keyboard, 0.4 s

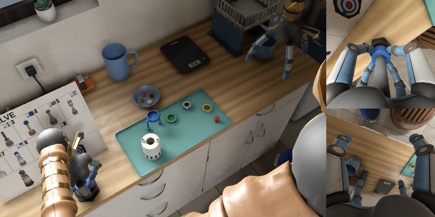R 398 834 838, 0 100 0, -99 0 -11, 195, tips 0 -110 179, 109 0 179, 0 109 179, -109 0 179. L -329 968 386, 1 100 0, 82 -1 57, 54, tips 0 38 178, 37 1 178, 0 -35 179, -36 0 178. Camera 1050, -4 81 58, 100 5 0

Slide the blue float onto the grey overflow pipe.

L> r4 z14 thumb 0 6 0 index 7 0 0 middle 0 -9 0 ring -7 0 0
